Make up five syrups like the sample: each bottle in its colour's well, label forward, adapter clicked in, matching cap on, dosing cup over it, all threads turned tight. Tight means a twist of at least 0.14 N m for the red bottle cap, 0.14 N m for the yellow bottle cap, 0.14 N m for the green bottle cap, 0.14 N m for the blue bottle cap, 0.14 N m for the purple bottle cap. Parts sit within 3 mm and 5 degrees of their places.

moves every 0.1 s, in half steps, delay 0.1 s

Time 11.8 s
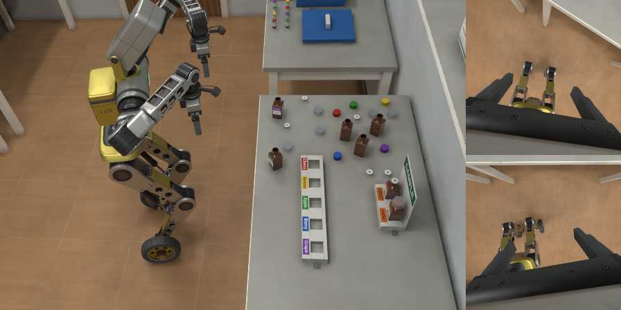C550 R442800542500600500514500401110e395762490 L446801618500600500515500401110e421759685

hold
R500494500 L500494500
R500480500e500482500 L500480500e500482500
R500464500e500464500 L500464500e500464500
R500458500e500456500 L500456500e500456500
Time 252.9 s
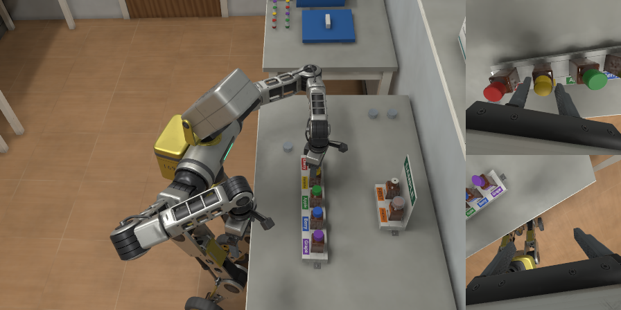C550 R482790417500600500463500407110e415752396 L546843514501600500457500410046e546795586

hold
L500498500500500500460
L500498500500506500460
L500498500500542500465
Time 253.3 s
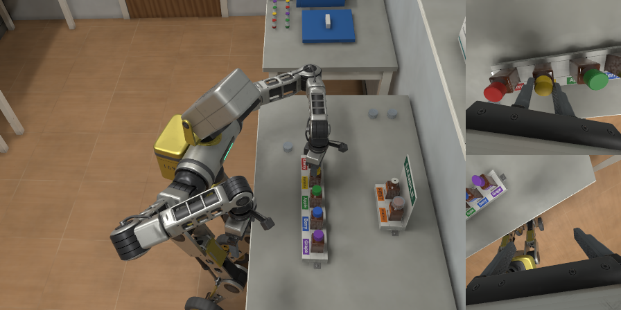C550 R482790417500600500463500407110e415752396 L546843515500600500455500410031e546795587

L500500500500582500500
L500500500500602500500
L500500500500600500500
L500500500500576500500
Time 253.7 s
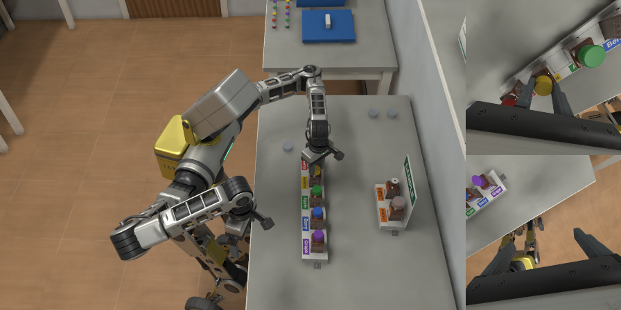C550 R482790417500600500463500407110e415752396 L546843514500600499411500455032e545796587

L500500500500548500500
L500500500500522500500
L500500500500508500500
hold
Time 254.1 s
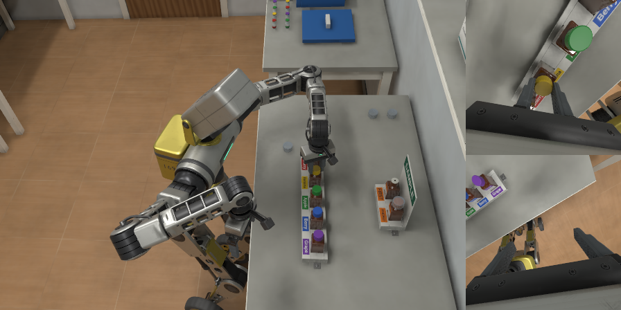C550 R482790417500600500463500407110e415752396 L546843515500600500403500474031e546796587

hold
L500500500500502500515
hold
hold
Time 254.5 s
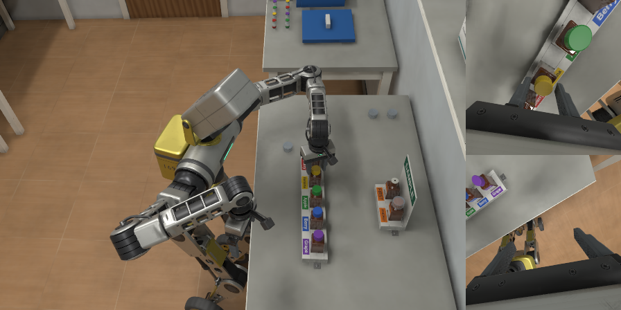C550 R482790417500600500463500407110e415752396 L546843515500600500403500475046e546796587

hold
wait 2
L499474501500498500500e503482500
Re500502500 L499450510500496500500e497470506
L496448547500488500500
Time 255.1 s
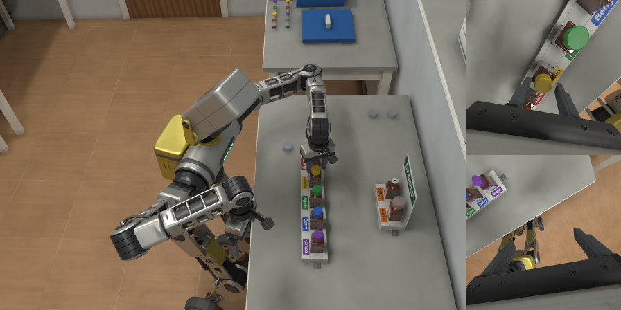C550 R482790417500600500463500407110e416752396 L546838515500600499403500474046e545793587

L491464586501478501513
L488486609500468500500
L488506615500464500500
L490518616501460501500
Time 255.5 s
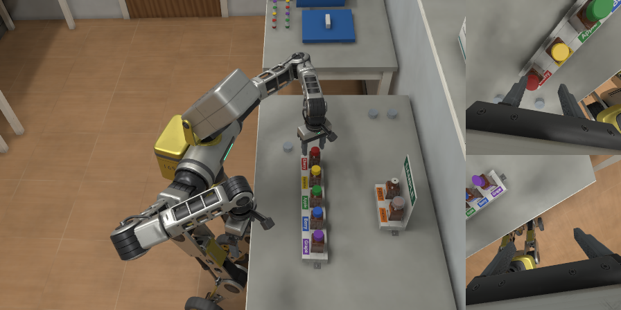C550 R482790417500600500463500407110e416752396 L544834536500600499411500454059e533792607

L494522615501456501500
L500524615500452500500
L505524615500450500500
L514524614501450501500
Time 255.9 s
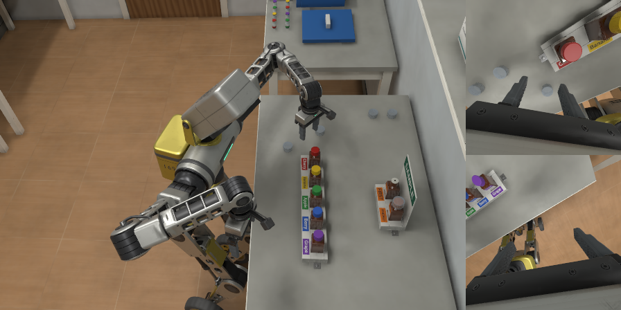C550 R482790417500600500463500407110e416752396 L544838558500600499429500430059e516794621

L521524613501450501500
L528524611501450501500e428500525
L535522610501452499500e445504516
L539524608501456499500e460502509
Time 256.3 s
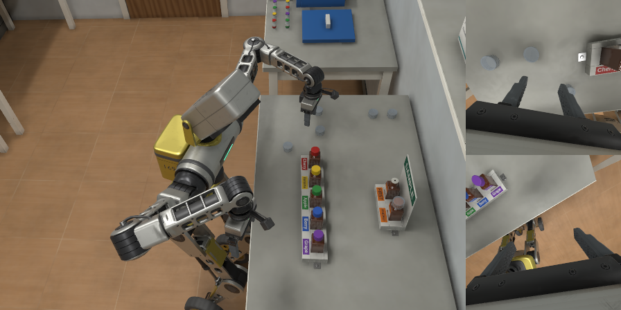C550 R482790417500600500463500407110e416752397 L550844585500600499463499407059e493793630

L542526606501458499500e475498506
L542532603500462500500e490498502
L541536593500468500500
L529540568503478500500
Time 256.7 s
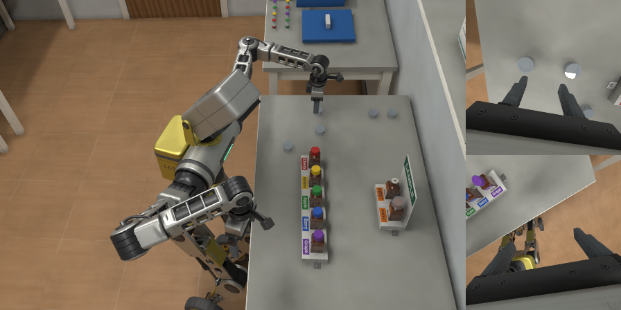C550 R482790417500600500463500407110e416752396 L558851607500600499491499400059e490793631

L517538539503486500500
L509524517501494499500
hold
hold
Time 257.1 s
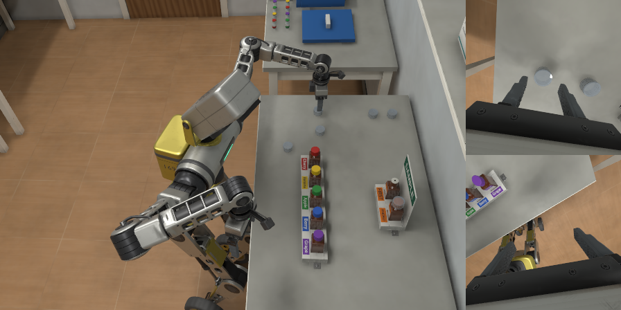C550 R482790417500600500463500407110e416752396 L561856613500600500497500400059e491793631

hold
hold
L500500500
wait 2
L500520500
L500538500
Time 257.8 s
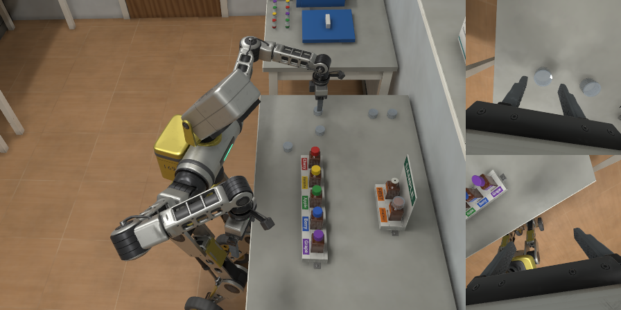C550 R482790417500600500463500407110e416752396 L561857613500600500497500400059e491793631

L500546500
L501540501
L500524500
hold
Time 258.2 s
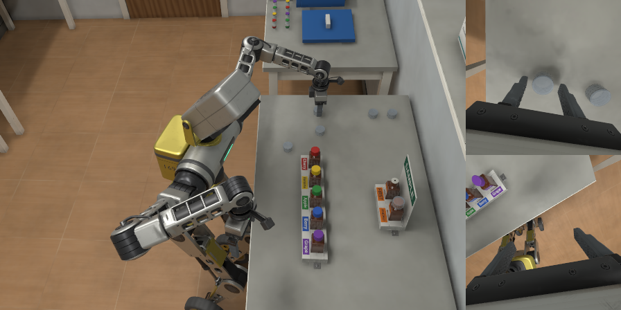C550 R482790417500600500463500407110e416752396 L561865613500600500497500400059e493793631

hold
hold
L501500501500500500477
hold
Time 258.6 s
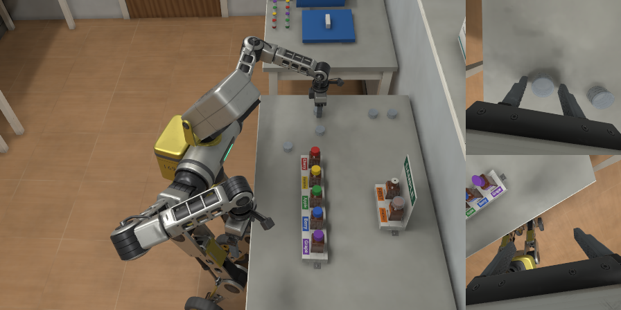C550 R482790417500600500463500407110e416752397 L561866613500600500497500400057e493793631

hold
hold
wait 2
L499472493
L497446483
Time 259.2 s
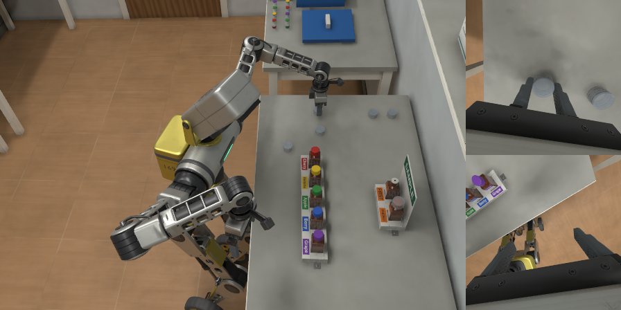C550 R483790418500600500463500407110e416752397 L561864612500600500497500400038e493792631

L492432453
L489432422e508506500
L488440401e523510494
L485448393
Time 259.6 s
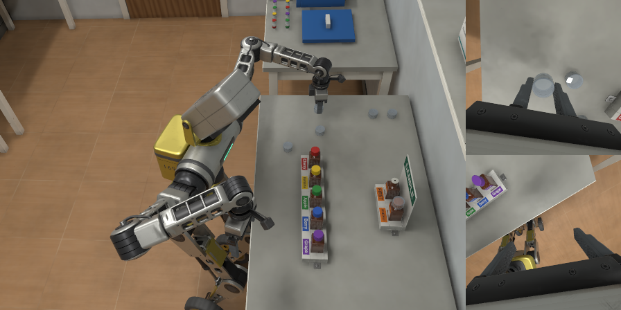C550 R482790417500600500463500407110e416752396 L559851601500600500497500400038e493793631

L483454388
L483456388
L485458387
L485460387
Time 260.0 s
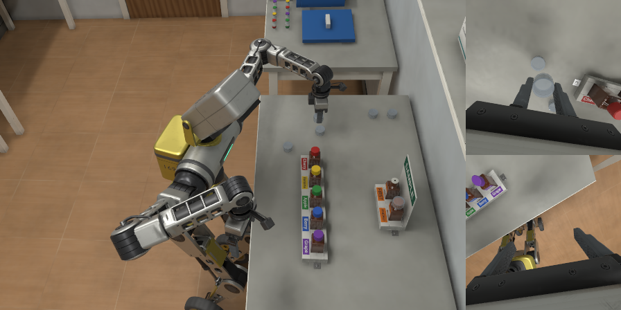C550 R482790417500600500463500407110e416752397 L555841577500600500497501400038e502794628

L485460387
L483462388e583490447
L483468388e584486437
L485478393e580486430
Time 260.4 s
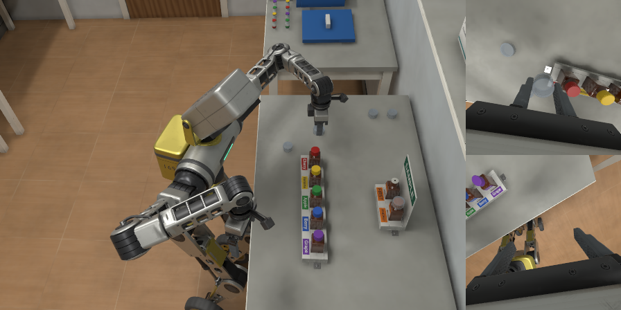C550 R482790417500600500463500407110e416752396 L551832549500600500497500400038e525792615

L489500419
L494518452
L497520480
hold
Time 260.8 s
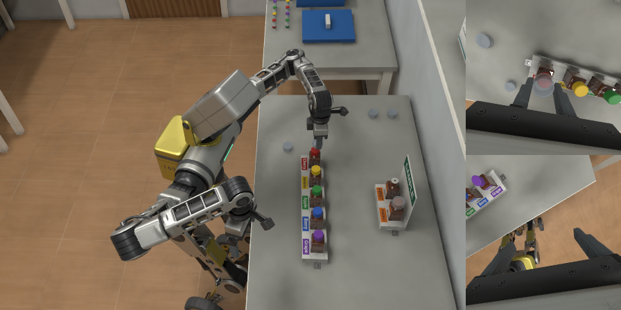C550 R482790417500600500463500407110e416752397 L550833537500600500497500400038e533792607

hold
L500500500
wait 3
L500502500
L497506500
L494508500
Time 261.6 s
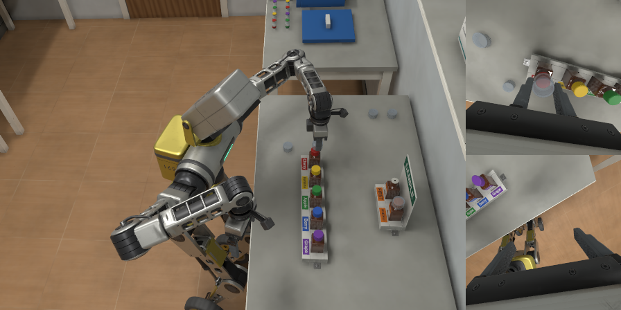C550 R482790417500600500463500407110e416752397 L550834537500600500497500400038e533792606

L493508499
L494508497
L496510499
L499510499
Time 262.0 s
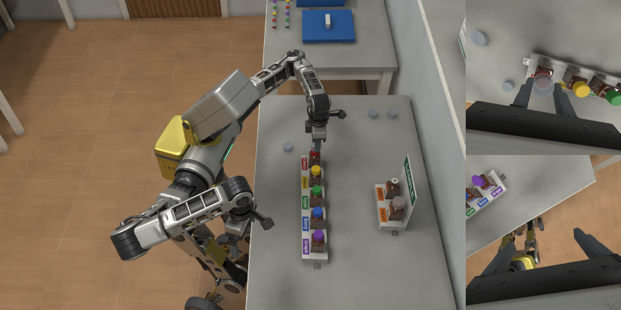C550 R482790417500600500463500407110e416752397 L548836537500600500497500400038e533793606

L500510500
L500510500
L500512500
L500512500
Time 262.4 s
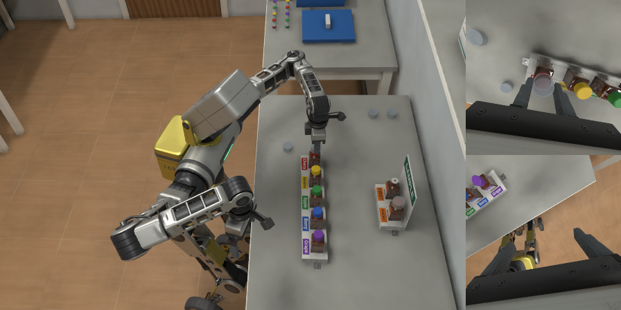C550 R482790417500600500463500407110e416752397 L548838537500600500497500400038e533794607

L500510500
L500510500
L500510500
L500510500
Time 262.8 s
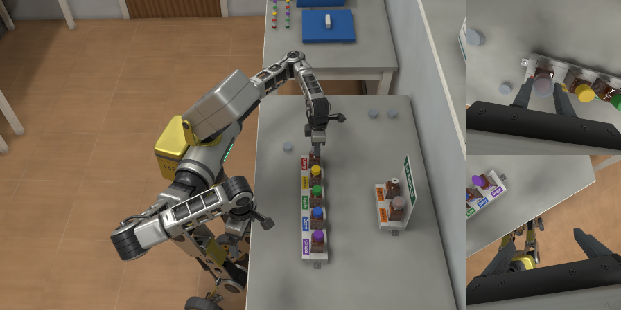C550 R482790417500600500463500407110e416752397 L548840537500600500497500400038e533794607

L500510500
L500510500
hold
L500500500500500500515
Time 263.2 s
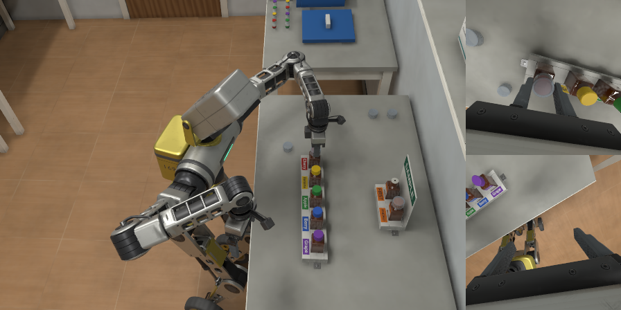C550 R482790417500600500463500407110e416752397 L548842537500600500497500400038e533795607

hold
hold
hold
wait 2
L501472501
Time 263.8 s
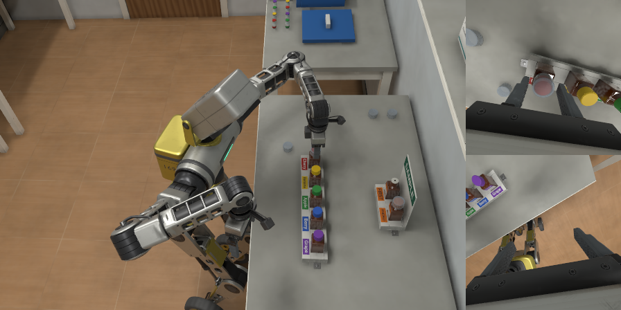C550 R482790417500600500463500407110e416752397 L548842537500600500497500400053e533795607

L510448510
L539454538500496497500
L569478567500492497506
L584502583499490496500
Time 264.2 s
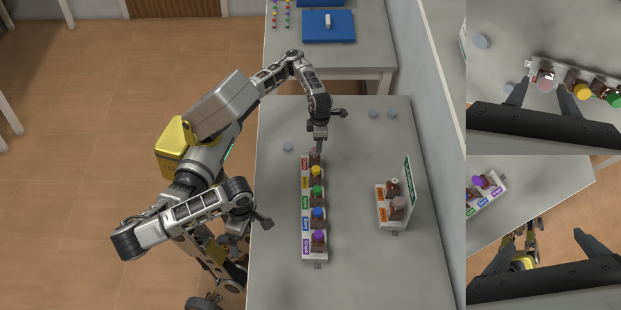C550 R482790417500600500463500407110e416752397 L554834542501600500499500400053e530793610

L587520585500488494500
L587530585501486493500
L587534585503486491500
L587536585501486490500e489502511
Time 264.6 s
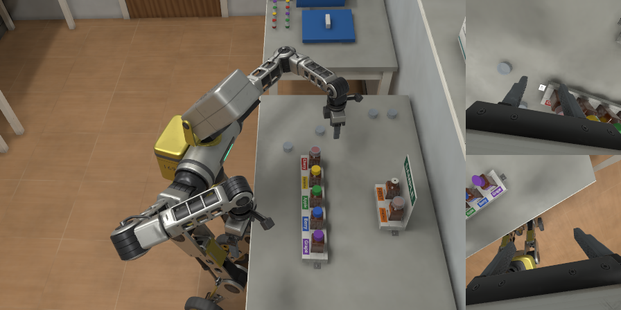C550 R482790417500600500463500407110e416752397 L572838560505600500508499400059e524795616

L587536585501484490500e496500504
L587534585503484491500e503504497
L587536583503484491500e513506490
L589536584503486491500
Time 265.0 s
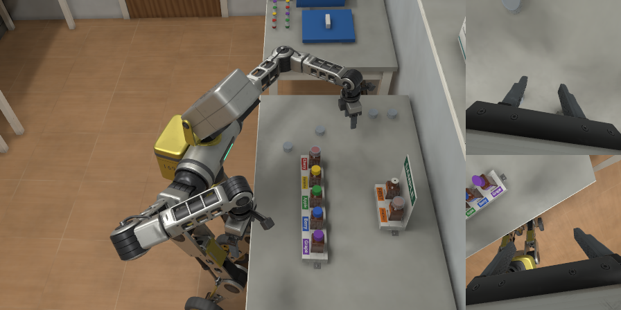C550 R482790417500600500463500407110e416752396 L591845578510599502519500402059e524795615

L589534584503488491500
L586534584503488491500
L583532578501490493500
L567528563501492496500
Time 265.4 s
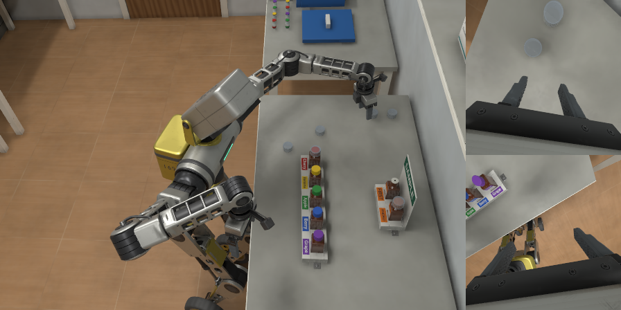C550 R482790417500600500463500407110e416752396 L609853597515599504528500404059e532798608

L549520545
L526510522503498497500
L510504507
hold
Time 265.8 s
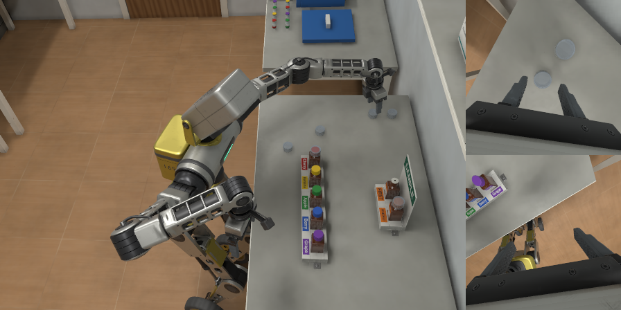C550 R483790417500600500463500407110e416752396 L617856605516599505531500405059e537799602

L501500499
hold
hold
hold
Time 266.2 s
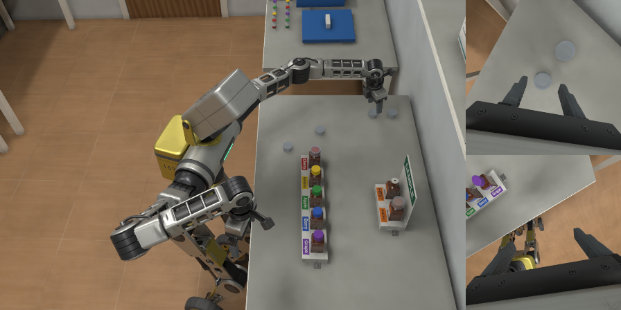C550 R482790417500600500463500407110e416752396 L618856605516599505531500405059e537799602

L500520500
L500540500
L500546500
L501540499
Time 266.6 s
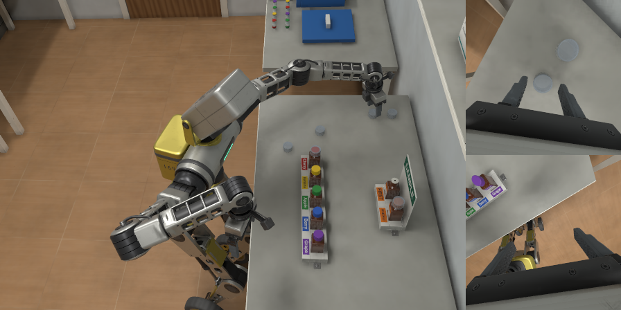C550 R482790417500600500463500407110e416752396 L618861605516599505531500405059e537801602

L499524499
hold
hold
hold
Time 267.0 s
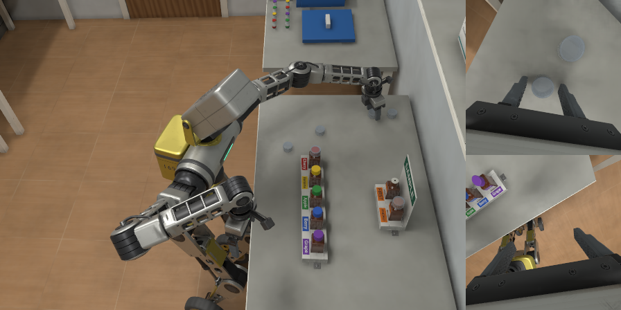C550 R482790417500600500463500407110e416752396 L618866605516598505531500405059e537803601

L500500500500500500476
hold
hold
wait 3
L493476490
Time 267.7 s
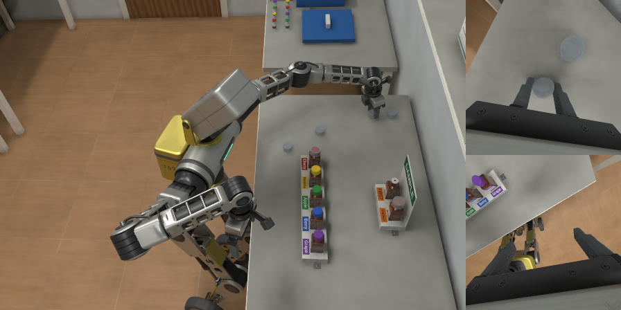C550 R482790417500600500463500407110e416752396 L618866605516598505531500405038e537803601

L481454476
L461448451
L444456428
L433464412
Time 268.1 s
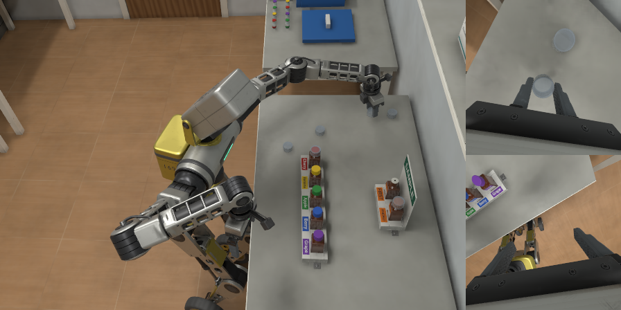C550 R482790417500600500463500407110e416752396 L612857597517598506531500405038e531799609

L427466406
L424468403
L425470402
L424472400e500488503
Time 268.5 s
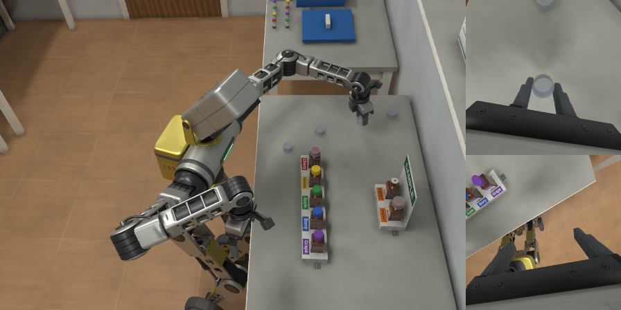C550 R482790417500600500463500407110e416752396 L596850577517598506531500405038e526797614

L424470400
L424470400
L424470400
L425470402
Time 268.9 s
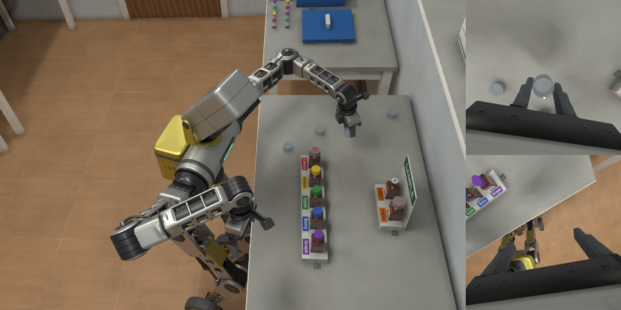C550 R482790417500600500463500407110e416752396 L580843556517598506531500405038e529795611

L425470402
L425470402
L424470403e546484439
L424472403e549480425
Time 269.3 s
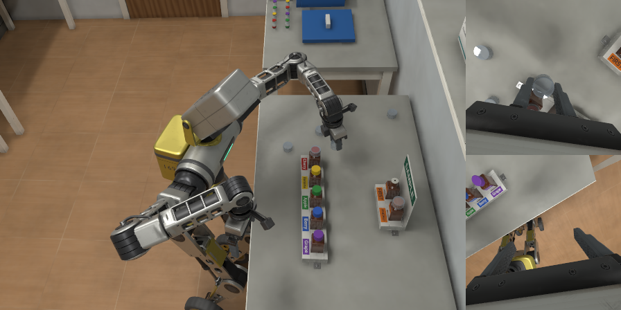C550 R482790417500600500463500407110e416752396 L564837535517598506531500405038e538793600

L427476406e546478419
L441488423e536488429
L457500447
L477506472
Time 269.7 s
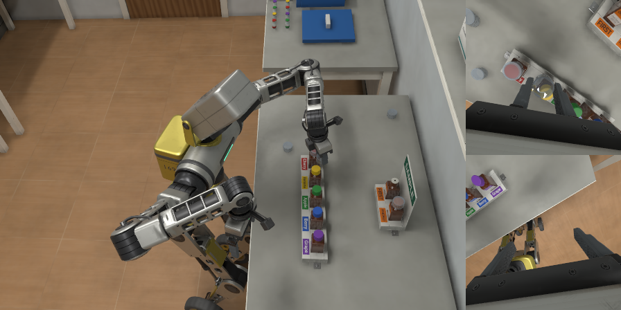C550 R482790417500600500463500407110e416752396 L550833517517598506531500405038e546790584

L493504490
hold
hold
hold
hold
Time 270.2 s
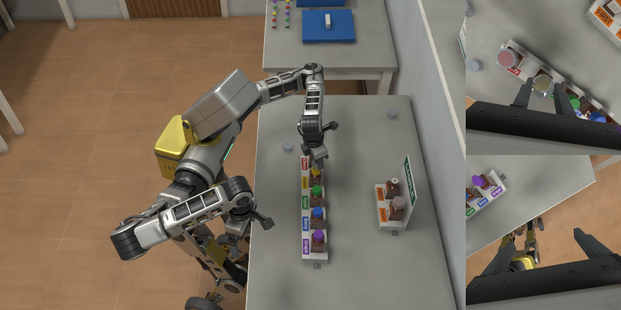C550 R482790417500600500463500407110e416752396 L548833515516598505531500405038e547790583

hold
L500502500
L499506499
L497508497
L494510497
L494510497
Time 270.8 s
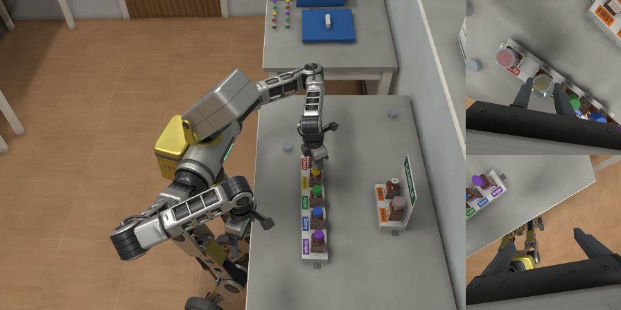C550 R482790417500600500463500407110e416752396 L547835515517598505531500405038e547791583

L497510497
L499510499
L500512500
L500510500
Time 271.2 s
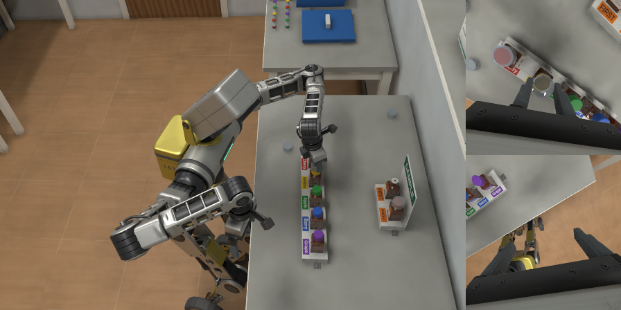C550 R482790417500600500463500407110e416752396 L547837514516598505531500405038e547792583

L500510500
L500510500
L500510500
L500510500
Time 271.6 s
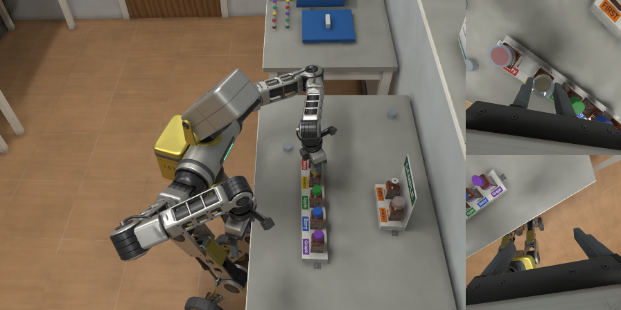C550 R482790417500600500463500407110e416752396 L547839514516598505531500405038e547793583

L500512500
L500512500
L500510500
L500508500
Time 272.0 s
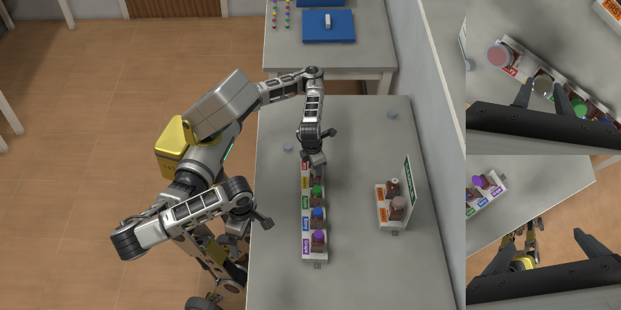C550 R482790417500600500463500407110e416752396 L547841514516598505531500405038e547794583

hold
L500502500500500500515
hold
hold
hold
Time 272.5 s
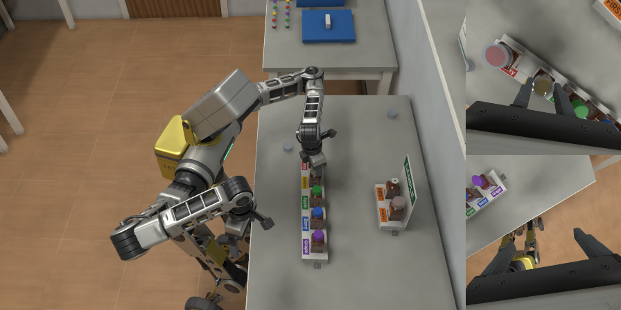C550 R482790417500600500463500407110e416752396 L547842514517598505531500405038e547795583

hold
hold
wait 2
L501470501
L509444508
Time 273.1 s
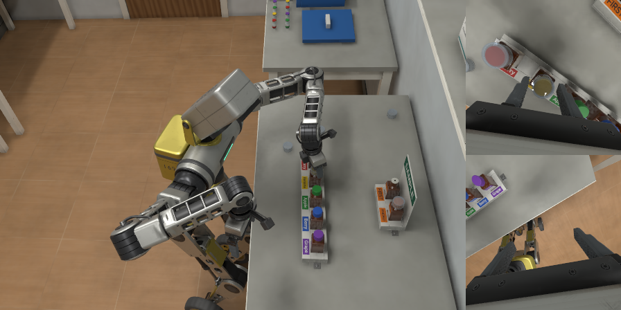C550 R482790417500600500463500407110e416752396 L547842514516598505531500405053e547795583

L537448536501500496500
L569470567501500493506
L586494587503500491500
L590510588504500490500
